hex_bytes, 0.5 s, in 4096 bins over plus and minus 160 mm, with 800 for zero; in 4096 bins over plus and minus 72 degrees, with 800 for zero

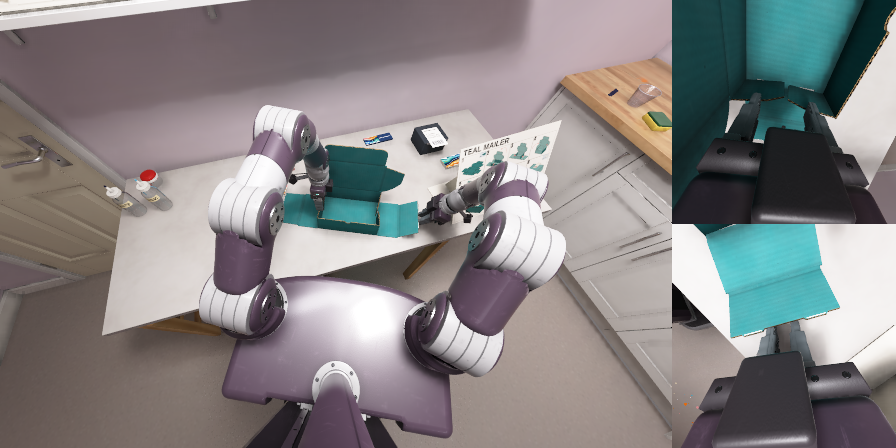R 327 795 445, -36 92 15, 23 -6 97, 20. L -59 757 505, 0 100 1, -13 1 -99, 63. Base. Camera 843, 0 88 47, 100 0 0

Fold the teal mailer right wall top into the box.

ADC6FB7978657A8AB2C9880080080080080080051B800800800
